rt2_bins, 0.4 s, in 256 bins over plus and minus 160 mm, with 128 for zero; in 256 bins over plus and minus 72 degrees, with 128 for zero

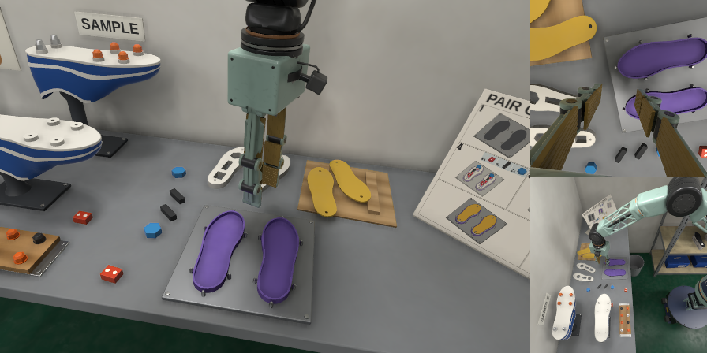R 956 -215 88, -1 0 -100, -95 33 0, 60. Camera 444 -264 453, 82 7 -56, 13 -99 7

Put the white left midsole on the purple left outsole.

0 162 154 128 128 128 189 167
